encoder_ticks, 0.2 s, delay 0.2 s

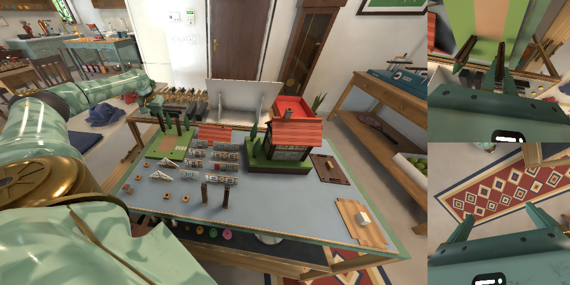R joints 50 133 -51 131 -91 84 -128, 230 -489 244, 1 -1 -100, 95 33 0, 110. L joints 92 87 -88 76 107 -79 41, 453 667 158, 30 15 -94, -47 88 -1, 16. Torso joints 319. Base. Head 39 42. Camera 138 53 541, 58 47 -67, 63 -77 0
2618,3559,1470,3539,1016,3001,593,110,3093,3038,1045,2913,3271,1145,2517,16,319,0,0,2048,2495,2525

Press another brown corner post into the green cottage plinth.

2618,3559,1470,3539,1015,3001,593,110,3077,3025,1038,2894,3250,1174,2546,0,319,0,0,2048,2495,2525
